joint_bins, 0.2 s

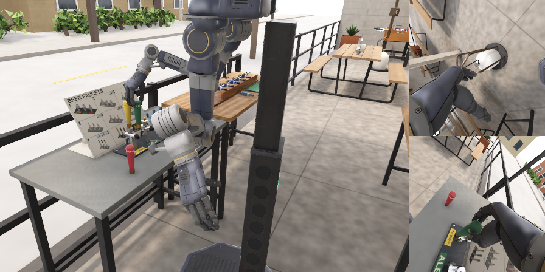R joints 30 35 -48 89 54 -85 -43, 486 -77 250, 1 0 -100, 34 94 0, 25, tips 15 26 124, 25 67 126, 6 67 125, -10 43 56, -22 42 51. L joints -4 2 94 114 -32 -99 -28, -28 462 213, -58 -43 -69, 5 -87 50, 96, tips 15 12 123, 21 -106 124, 4 -106 125, -13 -107 122, -28 -104 102. Torso joints 811. Base. Camera -182 1053 682, 27 -87 -42, -95 -30 3

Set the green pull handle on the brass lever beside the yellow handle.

145 134 135 124 145 107 99 28 128 128 128 128 128 128 128 128 128 128 128 128 128 128 128 128 128 128 128 128 128 128 255 128 128 128 128 128 128 128 128 128 128 128 128 128 128 128 128 128 128 128
